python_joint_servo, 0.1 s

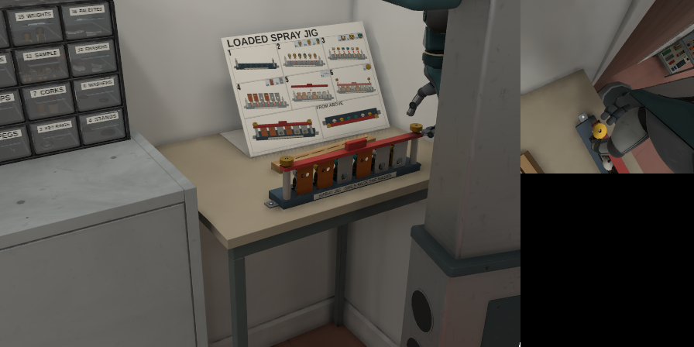R joints 20 69 125 -15 127, 359 -89 122, 51 33 -80, -66 -44 -61, 38, tips 15 20 125, 24 73 125, 6 73 125. Torso joints 942. Base. Camera -722 516 551, 89 -20 -42, -23 -97 -2
arm.servo_j([0.347, 1.212, 2.186, -0.265, 2.217])
arm.gripper.move(0.038)
arm.move_thumb(0.015, 0.020, 0.125)
arm.move_index(0.024, 0.073, 0.125)
arm.move_middle(0.006, 0.073, 0.125)
torso.move(0.942)
base.move(0.000, 0.000, 0.000)

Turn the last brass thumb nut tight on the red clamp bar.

arm.servo_j([0.398, 1.204, 2.147, -0.219, 1.660])
arm.move_index(0.023, 0.073, 0.126)
arm.move_middle(0.007, 0.073, 0.126)
base.move(0.000, 0.000, 0.001)
